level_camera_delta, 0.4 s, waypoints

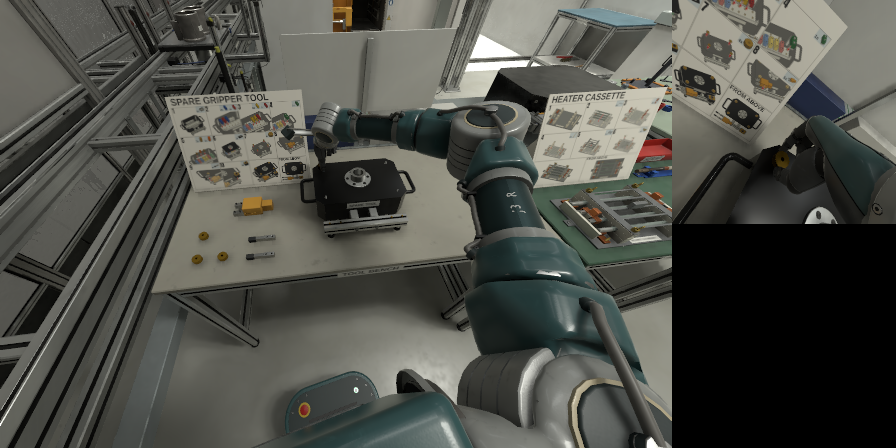R -49 467 609, -2 100 0, -14 0 99, 9, tips 12 30 124, 16 63 125, 7 45 63, -10 42 56, -22 42 51. Base. Head -17 52. Camera 1421, 0 79 61, 100 0 0

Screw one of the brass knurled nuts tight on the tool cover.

R500499500500504500491t511539480i506463480m500500500r500501500l500500500 B500500500
